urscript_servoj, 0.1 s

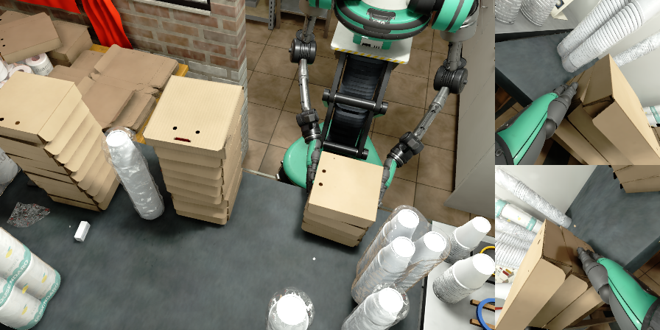R joints 5 6 -18 92 36 -27 72, 531 -9 99, 37 92 -16, 83 -40 -39, 30, tips 56 104 74, 27 144 97, 5 154 102, -17 145 97, -40 123 85. L joints 5 18 -19 94 46 -25 74, 532 73 95, 38 -91 -15, -81 -41 41, 29, tips 56 -104 74, 27 -143 97, 4 -153 102, -18 -145 98, -40 -124 84. Torso joints 318. Base. Camera 1266 -42 1192, -52 -19 -83, -32 95 -2
servoj([0.0822, 0.1104, -0.3112, 1.6142, 0.6271, -0.4763, 1.2583]) # right
rq_move(175) # right
set_thumb([0.056, 0.104, 0.074]) # right
set_index([0.027, 0.144, 0.097]) # right
set_middle([0.005, 0.154, 0.102]) # right
set_ring([-0.017, 0.145, 0.097]) # right
set_little([-0.040, 0.123, 0.085]) # right
servoj([0.0815, 0.3220, -0.3233, 1.6409, 0.8069, -0.4323, 1.2941]) # left
rq_move(177) # left
set_thumb([0.056, -0.104, 0.074]) # left
set_index([0.027, -0.143, 0.097]) # left
set_middle([0.004, -0.153, 0.102]) # left
set_ring([-0.018, -0.145, 0.098]) # left
set_little([-0.040, -0.124, 0.084]) # left
set_torso([0.318])
set_base([0.000, 0.000, 0.0000])

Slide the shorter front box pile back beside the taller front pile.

servoj([0.1004, 0.1327, -0.3386, 1.6004, 0.6882, -0.4684, 1.2401]) # right
rq_move(217) # right
set_thumb([0.056, 0.104, 0.075]) # right
set_index([0.026, 0.142, 0.099]) # right
set_middle([0.006, 0.143, 0.112]) # right
set_ring([-0.018, 0.142, 0.101]) # right
servoj([0.1007, 0.3465, -0.3569, 1.6297, 0.8792, -0.4104, 1.2629]) # left
rq_move(184) # left
set_thumb([0.056, -0.104, 0.075]) # left
set_index([0.027, -0.141, 0.099]) # left
set_middle([0.005, -0.149, 0.106]) # left
set_ring([-0.017, -0.141, 0.102]) # left
set_little([-0.041, -0.125, 0.083]) # left
set_base([0.000, -0.005, 0.0010])
